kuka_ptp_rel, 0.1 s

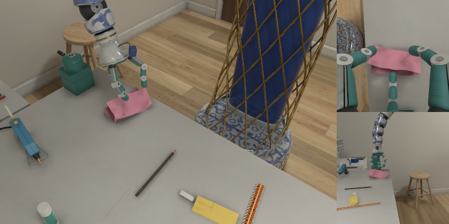R joints 58 29 -36 -13 38 -13 15, 700 -127 90, -1 43 -90, 86 -46 -23, 70, tips 0 -43 147, 37 21 147, -37 21 147. Torso joints 735. Camera 1129 370 618, -56 -46 -69, -64 77 1

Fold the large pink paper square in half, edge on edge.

PTP_REL {A1 -0.25, A2 0.22, A3 -0.54, A4 -0.15, A5 -0.61, A6 -0.01, A7 -0.72}
GRIP(77.1)
SET_thumb({thumb_x 0.0, thumb_y -5.8, thumb_z 0.0})
SET_index({index_x 5.5, index_y 3.7, index_z -0.2})
SET_middle({middle_x -5.9, middle_y 2.8, middle_z -0.2})
